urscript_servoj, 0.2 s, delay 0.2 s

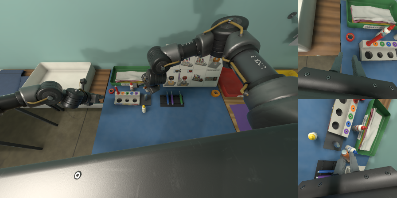R joints 89 13 -107 110 -68 -33 69, 524 -58 160, 43 14 -89, 81 38 45, 13. L joints 69 51 -99 115 -37 -40 112, 533 250 106, 53 -21 -82, -35 -94 1, 28. Torso joints 802. Camera 117 -10 702, 51 -7 -86, -14 -99 0
servoj([1.5456, 0.2317, -1.8671, 1.9191, -1.1830, -0.5838, 1.2063]) # right
rq_move(225) # right
servoj([1.2116, 0.8988, -1.7205, 2.0089, -0.6480, -0.7030, 1.9488]) # left
rq_move(191) # left
set_torso([0.802])

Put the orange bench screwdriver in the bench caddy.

servoj([1.4749, 0.2527, -1.7585, 1.8448, -1.1006, -0.5558, 1.3101]) # right
rq_move(255) # right
servoj([1.2094, 0.8992, -1.7210, 2.0075, -0.6439, -0.7031, 1.9451]) # left
set_torso([0.803])
